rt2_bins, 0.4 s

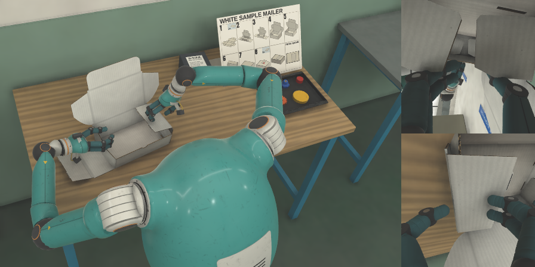R 484 -125 897, 23 30 -92, -10 95 29, 55, tips 0 -36 134, 12 36 138, -12 35 135. L 491 87 888, 4 -98 -21, 99 6 -11, 44, tips 0 39 152, 12 -22 146, -12 -23 146. Base. Camera -516 472 2123, 52 -42 -75, -54 -83 10

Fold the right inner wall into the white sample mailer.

0 128 128 128 128 128 128 143 128 128 128 128 127 126 128 128 128 128 128 128 128 128 128 152 128 128 128 128 127 128 128 128 128 128 128 128
